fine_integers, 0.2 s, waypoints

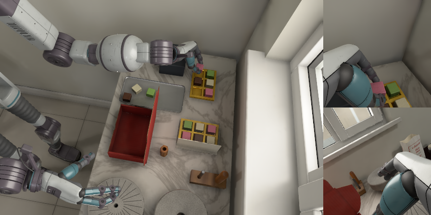R 544 -71 971, 47 73 -50, 87 -48 11, 119, tips 21 -14 152, 30 130 154, 6 130 155. L 677 510 877, 57 7 -82, 14 -99 1, 14, tips 21 -34 153, 23 -82 155, 9 -55 79. Base. Camera 749 -190 1792, -14 44 -89, 92 38 5
54412,-7069,97104,-20286,-12914,-12597,11900,2128,-1355,15192,2995,12956,15361,574,13024,15452,67681,50981,87669,-29601,-2096,-9340,1397,2136,-3414,15322,2286,-8154,15519,882,-5547,7883,0,0,0

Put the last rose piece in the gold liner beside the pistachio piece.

54415,-7081,97187,-20265,-12919,-12619,11900,2125,-1353,15192,2996,12954,15362,572,13023,15453,67883,52193,86566,-29226,-3188,-9175,0,2236,-4394,15122,2411,-7159,15300,880,-5550,7872,-2,-3,0
